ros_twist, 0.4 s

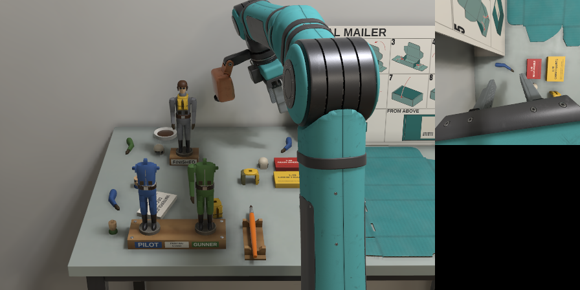R 639 -453 133, -14 -28 -95, -89 46 -1, 51. Base. Camera -282 534 718, 67 -58 -46, -65 -76 0

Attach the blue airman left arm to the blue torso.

twist: {linear: {x: 0.015, y: -0.079, z: -0.148}, angular: {x: -0.08, y: 0.08, z: 0.04}}
gripper: {position: 0.051}
cmd_vel: {linear: {x: 0.000, y: 0.000}, angular: {z: 0.000}}
